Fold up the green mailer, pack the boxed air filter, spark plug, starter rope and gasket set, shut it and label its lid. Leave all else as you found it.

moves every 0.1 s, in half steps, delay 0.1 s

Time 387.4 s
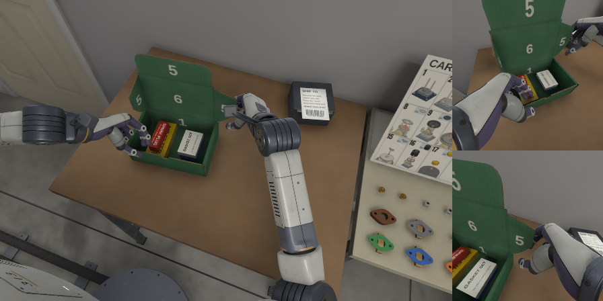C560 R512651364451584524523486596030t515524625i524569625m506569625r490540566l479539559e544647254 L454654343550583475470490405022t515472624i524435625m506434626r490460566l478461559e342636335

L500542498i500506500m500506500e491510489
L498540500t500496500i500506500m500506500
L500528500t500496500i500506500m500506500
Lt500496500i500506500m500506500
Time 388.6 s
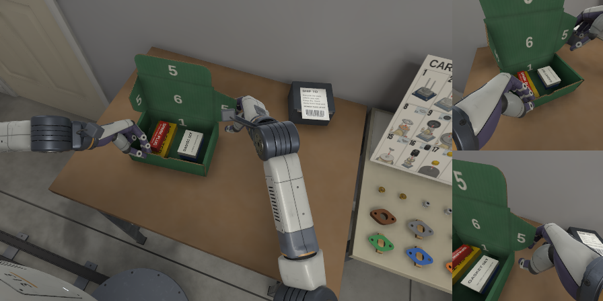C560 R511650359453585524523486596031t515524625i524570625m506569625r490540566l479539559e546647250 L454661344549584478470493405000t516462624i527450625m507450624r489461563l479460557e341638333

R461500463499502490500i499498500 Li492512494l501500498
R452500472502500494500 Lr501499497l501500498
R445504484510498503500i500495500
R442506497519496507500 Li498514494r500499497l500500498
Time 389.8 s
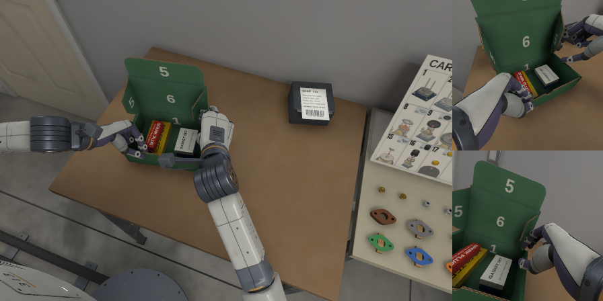C560 R493650357478579557521447582025t515524625i523560623m506569625r490540566l479539559e531662242 L453662344550584477471491405000t516463624i518450625m505452623r490458556l477459552e340638333

R485510533511522465500i501505501
R489510535509524467500i501507502
R494508531506516477500i501508502
R500506520i501509502
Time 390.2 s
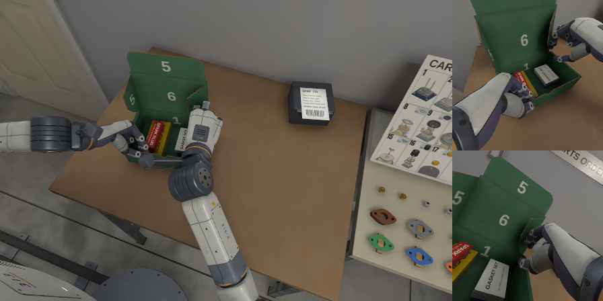C560 R491651363506575566518434573026t515524625i524562624m506569625r490540566l479539559e516670247 L453662344549584477471491405000t516463624i523450625m505452623r490457555l477459551e340638333

R505504516i500509502
R505502510498500502500i500508502
R508500497493494513500i500507502
R513498483488486525500i500507501
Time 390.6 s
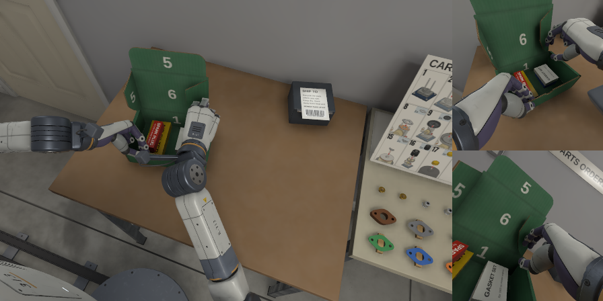C560 R491652365508575566518434573029t515524625i524567625m506569625r490540566l479539559e517670248 L453662344549584477471491405000t516463624i523450625m505451623r490457555l477459551e340638333

R516496473485480533500
R516496471483478535500i500505500
R516498473481480536500
R518498474479482534500i500501500
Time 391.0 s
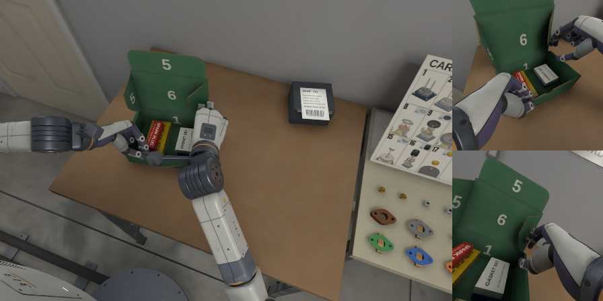C560 R493651360487579559521444580031t515524625i524572626m506569625r490540566l479539559e526666245 L453662344549584477471491405000t516463624i523450625m505451623r490457555l477459551e340638333

R522496478472486530500i500499500
R526496480468490529500i500498500
R533496483464494523500i500497500
R539498485463496519500i500497500
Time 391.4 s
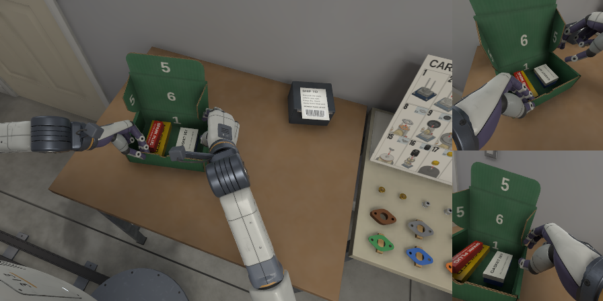C560 R496650354463583541523466591031t515524625i523572626m506569625r490540566l479539559e539656244 L453662344549584477471491405000t516463624i523450625m505451623r490457555l477459551e340638333

R552498492471498508500
R556500496480500502500
R542498501i500499500
R520500500
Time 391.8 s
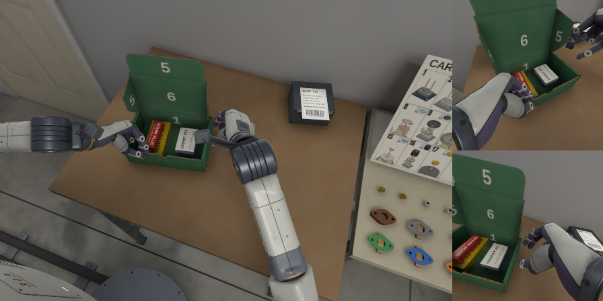C560 R504650351458587526523482596030t515524625i523570626m506569625r490540566l479539559e544651246 L453662344549584477471491405000t516463624i523450625m505451623r490457555l477459551e340638333

R504502502
hold
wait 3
R502504504
R504506506
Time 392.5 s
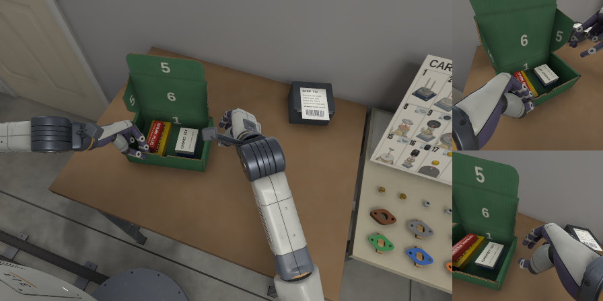C560 R506649351458587525523484596030t515524625i523569626m506569625r490540566l479539559e545650245 L453662344549584477471491405000t516463624i523450625m505451623r490457555l477459551e340638333

hold
hold
hold
R482500522498490498500 L506520494
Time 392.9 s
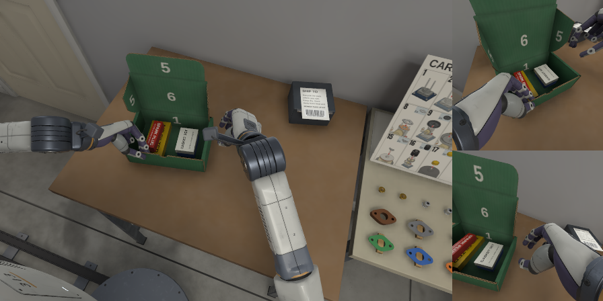C560 R506650352458587525523484596030t515524625i523569626m506569625r490540566l479539559e545650245 L453662344549584477471491405000t516463624i523450625m505451623r490457555l477459551e340638333

R463500537498480498500 L506522496
R448500532502482502500 L506524496
R453504512510490505500 L504526496
R458506503521498506500
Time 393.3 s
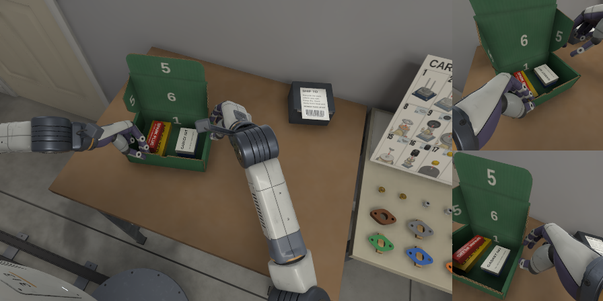C560 R498650356456587522514482597030t515524625i523569626m506569625r490540566l479539559e542651252 L453662344549584477471492405000t517463624i523450625m505452623r490457555l477459550e341639333

R464508507528498502500
R469508514532500493500
R473508516531504486500
R479506516530508480500
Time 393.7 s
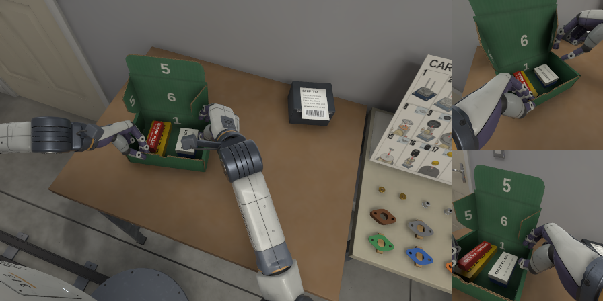C560 R493650358457583537513465593030t515524625i523568626m506569625r490540566l479539559e538656248 L453662344549584478471492405000t517463624i523450625m505452623r490457555l477459550e341638333

R483506513528510478500i501501500
R487506515528510476500
R485508517526512474500i501502500
R484508521520516472500
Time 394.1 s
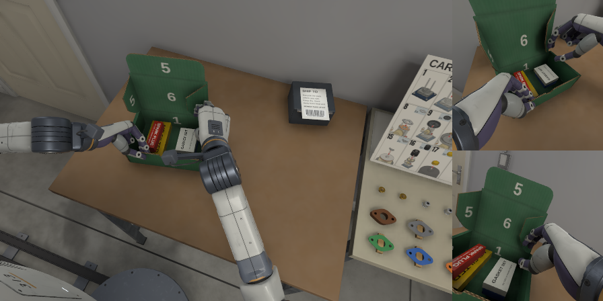C560 R490651361475578557511444582029t515524625i524568625m506569625r490540566l479539559e529664245 L453662344549584478471492405000t517463624i523450625m505452623r490457555l477459550e341639333

R484508525516520471500i501503500
R486508529512522471500
R488508531510522471500m501501501
R494508527507516481500i500502500
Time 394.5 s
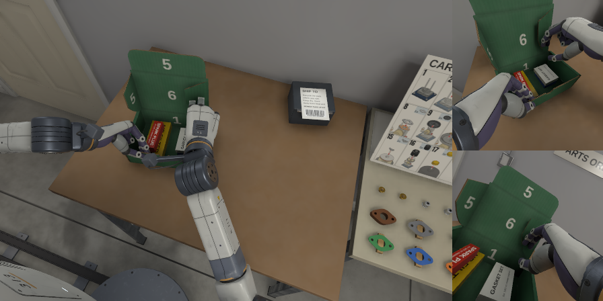C560 R488651365495575565511435575029t515524625i524569625m506568625r490540566l479539559e519669247 L453662344549584478471492405000t517462624i523450625m505451623r490457555l477459550e341639333

R499506518
R505506514m500502501
R507504511496498500500i500502501m500502500
R510502501491492511500
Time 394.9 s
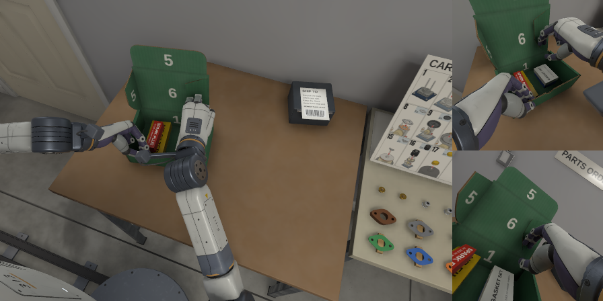C560 R487652368502574567510433573030t515524625i524569625m507569626r490540566l479539559e512671250 L453662344549584478471492405000t517462624i523450625m505451623r490457555l477459550e341639333

R515500487484486523500
R520498476479482534500
R520498472479480534500
R522498474477480534500
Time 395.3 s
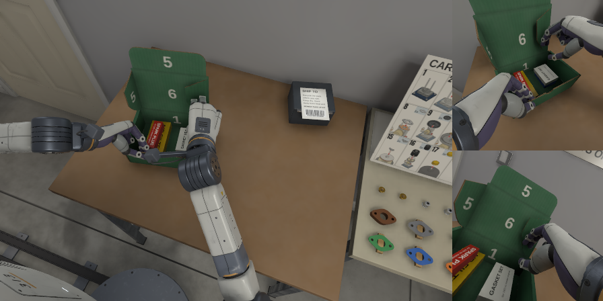C560 R489651364485579560513442580031t515524625i524570625m507570625r490540566l479539559e520668249 L453662344549584478471492405000t517462624i523450625m505451623r490457555l477459550e341639333

R522498476472482532500
R526498480468486529500m500499500
R529496484466490525500i499500500
R535496489462494521500
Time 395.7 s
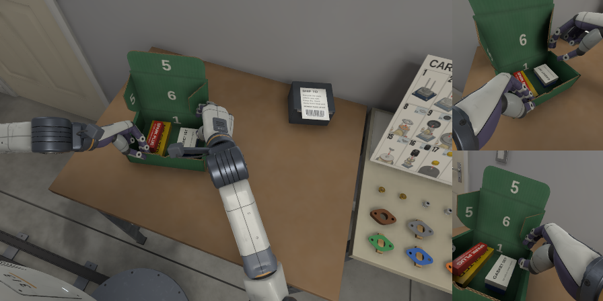C560 R492651358463583542513460591031t515524625i524570626m507570625r490540566l479539559e532661248 L453662344549584478471492405000t517462624i523450625m505451623r490457555l477459550e341639333

R542496493461496515500
R552498496470498506500i500499500
R556498502482500499500
R543500505492502497500
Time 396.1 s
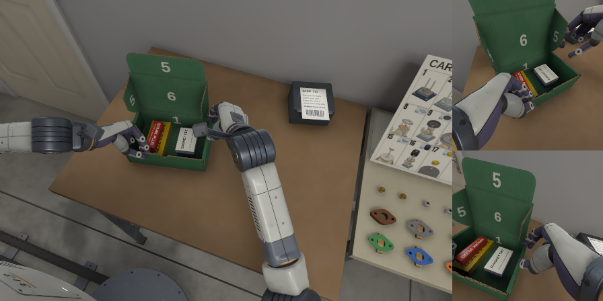C560 R500650356455587523514482597030t515524625i523570626m507569625r490540566l479539559e540653252 L453662344549584478471492405000t517462624i523450625m505451623r490457555l477459550e341639333

hold
hold
hold
hold
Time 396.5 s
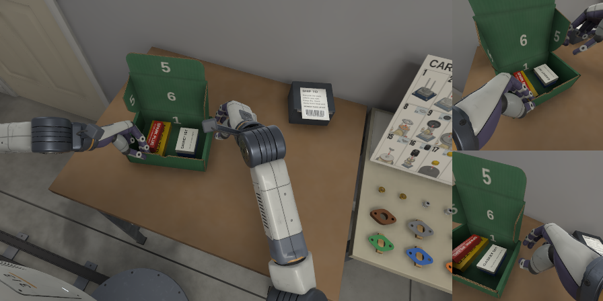C560 R504649356457588521514484598030t515524625i523569626m507569625r490540566l479539559e542651252 L453662344549584478471492405000t517462624i523450625m505451623r490457555l477459550e341639333

R495464490499500492500
R486422479501502482500
R482392471504504476500
R480394472504506478500
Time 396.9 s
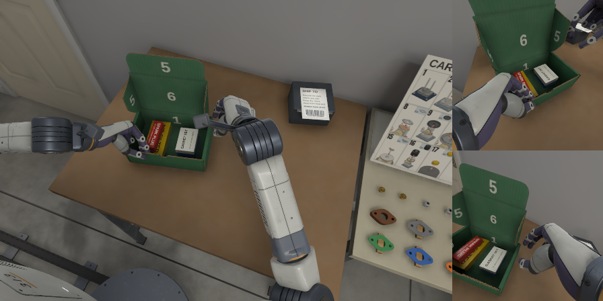C560 R502637352466591523514481597030t515524625i523569626m507569625r490540566l479539559e544646256 L453662344549584478471492405000t517462624i523450625m505451623r490457555l477459550e341639333

R478396476504506478500
R473398486502504476500
R463410517502504476500
R454422548502504476500
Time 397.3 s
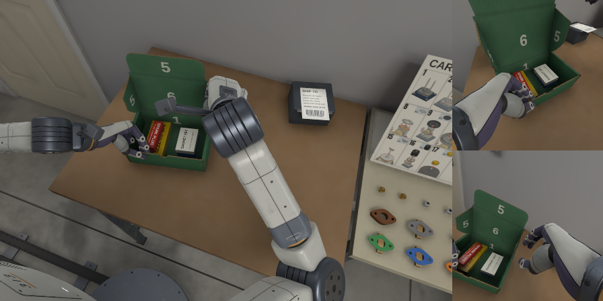C560 R498620349479594526514477596030t515524625i523569626m507569625r490540566l479539559e546638265 L453662344549584478471492405000t517462624i523450625m505451623r490457555l477459550e341639333

R448438572502504478500
R447448584502504480500
R447460588504504480500
R449474588504504480500
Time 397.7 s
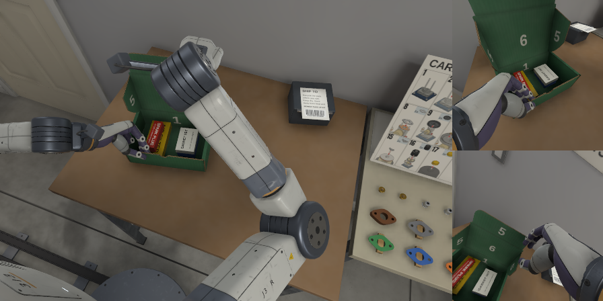C560 R487606364496596528513472595030t515524625i523569626m507569625r490540566l479539559e536623290 L453662344549584478471492405000t517462624i523450625m505451623r490457555l477459550e341639333

R464520573503504484500
R482560554503502490500
R498562528
R503532512
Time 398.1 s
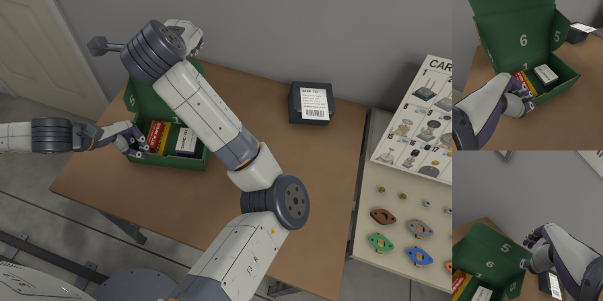C560 R482613375505595530512470595030t515524625i523569626m507569625r490540566l479539559e530623295 L453662344549584478471492405000t517462624i523450625m505452623r490457555l477459550e341639333

hold
hold
hold
Rt500506500i501495500m500495500
hold
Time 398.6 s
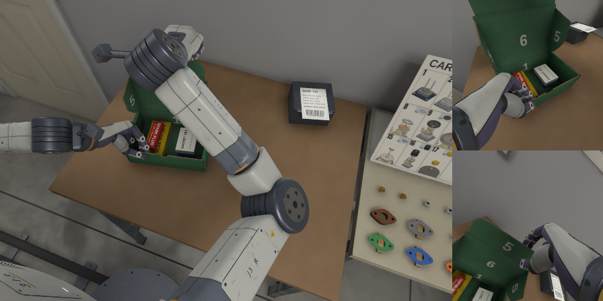C560 R482613375504595530512469594030t515524625i523569626m507569625r490540566l479539559e530624294 L453662344549584478471492405000t517462624i523450625m505451623r490457555l477459550e341639333

Rt500506500i500494500m500495500
Rt500505500i500494500m500495500
Rt500505500i500494500m500495500
Rt500505500i500494500m500494500
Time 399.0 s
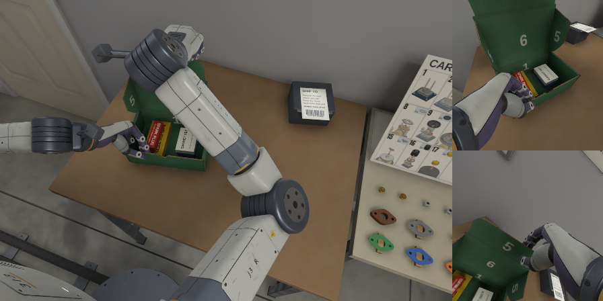C560 R482613375504595531512469594017t515531625i524562626m507563625r490540566l479539559e530624294 L453662344549584478471492405000t517462624i523450625m505451623r490457555l477459550e341639333

Rt500505500i500494500m500494500
Rt500505500i500494500m500494500
Rt500505500i500494500m500494500
Rt500506500m500495500
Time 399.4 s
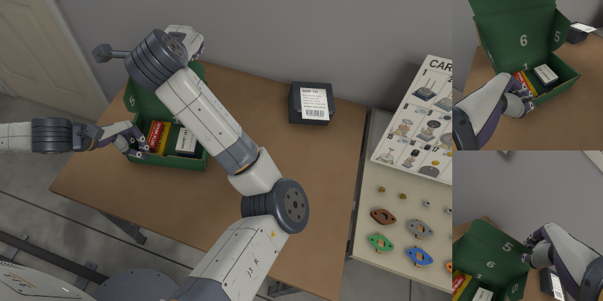C560 R482613375504595530512469594003t515537625i524555626m507556626r490540566l479539559e530624294 L453662344549584478471492405000t517462624i523450625m505451623r490457555l477459550e341639333

Rt500507497i499495498m499497498
Rt502519492i497490495m499493495r500500498l500501498
Rt503530485i495485493m498487492r500500497l501500497
Rt504532484i495485493m499486492r500500497l501501497
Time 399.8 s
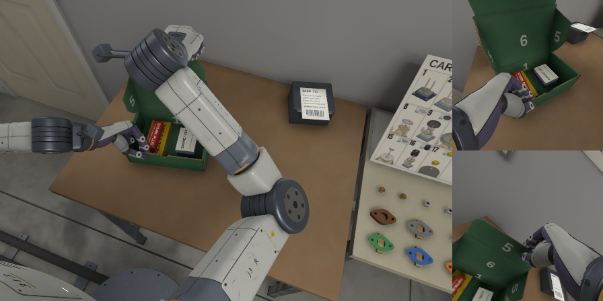C560 R482614375504595530512469594000t515539624i524552626m506553625r490540565l478539558e530624294 L453662344549584478471492405000t517462624i523450625m505452623r490457555l477459550e341639333

R502502504i496484493r500500497l501501497
Ri499483492m503485492r500500497
Rr500500497l500500498
Rr500500497l500500498
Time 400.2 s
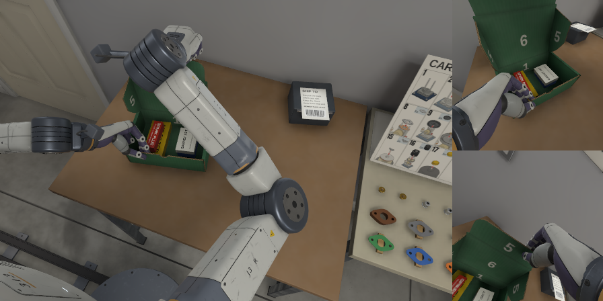C560 R482614375504595530512469594000t513540624i518553625m503553625r490540562l479540555e530624294 L453662344549584478470492405000t517462624i523450625m505451623r490457555l477459550e341639333

R500502502508500499500
R500502496520502498500t502530485i495485493m496487492r500501497l500501498e517516481
R499502490532502497500
R499504486540500495500
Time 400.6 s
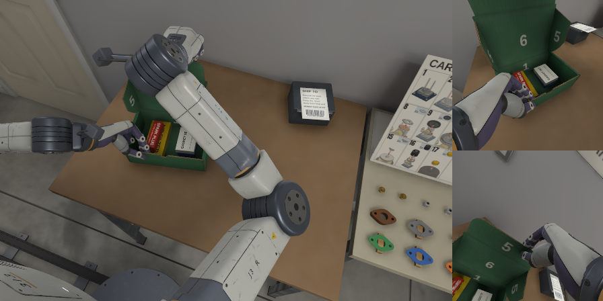C560 R482614375505593535513465593000t517540624i525552625m509552625r490540558l479540553e531625293 L453662344549584478471492405000t517462624i523450625m505451623r490457555l477459550e341639333

R499506486542500495500
R499506486542500495500r499501499l500501499
R499508484540500495500
R498512478542498493500
